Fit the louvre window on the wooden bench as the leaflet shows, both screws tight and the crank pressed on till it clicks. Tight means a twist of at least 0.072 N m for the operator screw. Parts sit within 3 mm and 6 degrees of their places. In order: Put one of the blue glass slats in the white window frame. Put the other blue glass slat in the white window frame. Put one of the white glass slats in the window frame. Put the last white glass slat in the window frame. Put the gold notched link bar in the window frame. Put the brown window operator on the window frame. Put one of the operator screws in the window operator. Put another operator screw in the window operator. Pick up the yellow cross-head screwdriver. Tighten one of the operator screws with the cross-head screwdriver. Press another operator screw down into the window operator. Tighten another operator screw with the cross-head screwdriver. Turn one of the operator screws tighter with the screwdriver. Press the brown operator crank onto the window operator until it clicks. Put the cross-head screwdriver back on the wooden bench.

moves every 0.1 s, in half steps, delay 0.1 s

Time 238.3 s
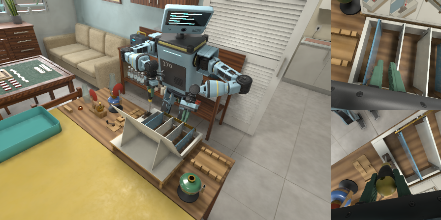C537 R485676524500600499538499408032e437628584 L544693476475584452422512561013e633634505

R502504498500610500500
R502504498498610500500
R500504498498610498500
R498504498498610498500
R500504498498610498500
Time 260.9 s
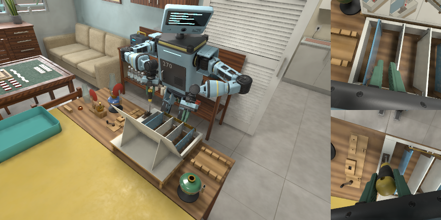C537 R484676524500600499599500486032e437628584 L544693476475584452422512561013e633634505

R500508500500508500500
R500506500500546500500
R502506500500586500500
R502506500500604500500
R502504500500610500500
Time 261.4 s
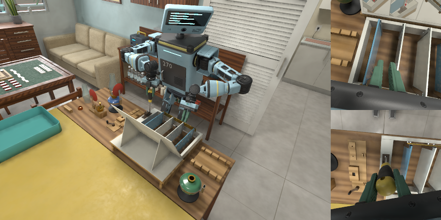C537 R484677524500600499590500456032e437629584 L544693476475584452422512561013e633634505

R502504500500612498500e500514500
R502504498500612498500
R502504498500610498500
R502504498498608498500
R502504498498610500500
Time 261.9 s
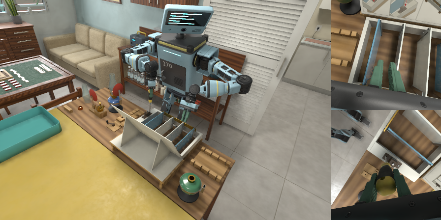C537 R485677524500600499509499400032e437630584 L544693476475584452422512561013e633634505

R501504496498612498500
R499504496498610498500
R499504496498610498500
R499504496498610498500
R500504498498612498500
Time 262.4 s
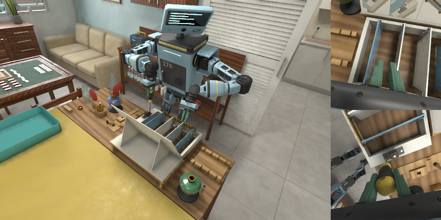C537 R485677523499600499420499440032e438631583 L544693476475584452422512561013e633634505

R498504498498612498500
R498504498498610498500
R498504498498610500500
R498504498498612500500
R498504498498612500500
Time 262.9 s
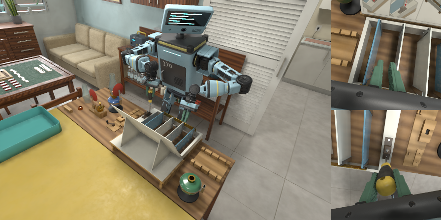C537 R484677523499600499407499537032e438633583 L544693476475584452422512561013e633634505

R498504498498610498500e500518502
R498504498498610498500
R498504500498610500500e496494503
R498504500498610500500
R498504500498604500500
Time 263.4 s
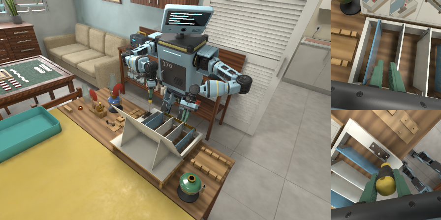C537 R484677523499600500484500599032e438634583 L544693476475584452422512561013e633634505

R500504500498566500500
hold
hold
hold
R498496498
R498488498500492500500
